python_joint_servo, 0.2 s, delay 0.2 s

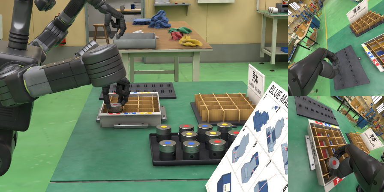R joints 121 38 -93 136 -109 69 -110, 394 -32 62, 2 1 -100, 82 57 2, 41, tips 15 17 125, 24 73 125, 6 72 125, -10 43 56, -22 42 51. L joints 131 69 -69 109 92 -103 39, 441 335 257, 0 0 -100, -100 1 0, 13, tips 15 -32 124, 23 -61 125, 6 -61 125, -10 -40 65, -21 -39 60. Torso joints 150. Base. Camera 233 -1532 486, 17 95 -26, 98 -18 -2
right.servo_j([2.121, 0.668, -1.624, 2.372, -1.906, 1.209, -1.916])
right.gripper.move(0.041)
right.move_thumb(0.015, 0.017, 0.125)
right.move_index(0.024, 0.073, 0.125)
right.move_middle(0.006, 0.072, 0.125)
right.move_ring(-0.010, 0.043, 0.056)
right.move_little(-0.022, 0.042, 0.051)
left.servo_j([2.281, 1.212, -1.209, 1.911, 1.601, -1.790, 0.686])
left.gripper.move(0.013)
left.move_thumb(0.015, -0.032, 0.124)
left.move_index(0.023, -0.061, 0.125)
left.move_middle(0.006, -0.061, 0.125)
left.move_ring(-0.010, -0.040, 0.065)
left.move_little(-0.021, -0.039, 0.060)
torso.move(0.150)
base.move(0.000, 0.000, 0.000)

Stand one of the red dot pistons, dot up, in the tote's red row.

right.servo_j([2.089, 0.664, -1.646, 2.387, -1.963, 1.206, -1.892])
right.gripper.move(0.026)
right.move_thumb(0.016, 0.029, 0.123)
right.move_index(0.023, 0.069, 0.124)
right.move_middle(0.006, 0.066, 0.123)
right.move_little(-0.021, 0.041, 0.052)
left.move_thumb(0.015, -0.033, 0.124)
left.move_ring(-0.010, -0.040, 0.066)
left.move_little(-0.021, -0.039, 0.059)
